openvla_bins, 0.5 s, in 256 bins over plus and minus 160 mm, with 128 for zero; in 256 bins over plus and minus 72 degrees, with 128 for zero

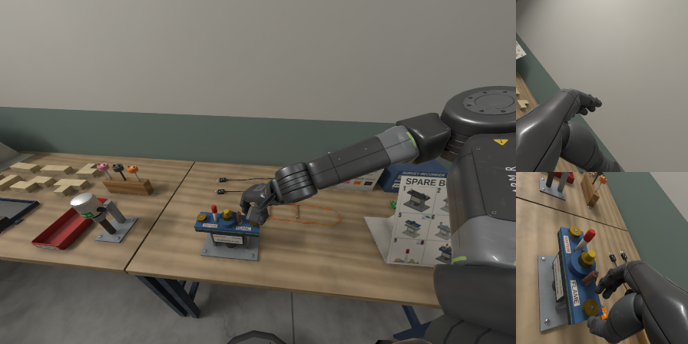R -10 134 520, -1 78 63, -71 -45 54, 35, tips 15 22 124, 23 71 126, 6 72 125, -9 40 66, -21 39 60. L -264 -134 132, 50 -48 72, 84 47 -27, 96, tips 15 12 123, 21 -106 124, 4 -106 125, -13 -107 122, -28 -104 102. Base. Head -15 38. Camera 1428, 1 -78 -63

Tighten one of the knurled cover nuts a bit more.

127 128 128 128 128 128 93 128 128 128 128 128 128 128 128 128 128 128 128 128 128 128 128 128 128 128 128 128 255 128 128 128 128 128 128 128 128 128 128 128 128 128 128 128 128 128 128 128 128
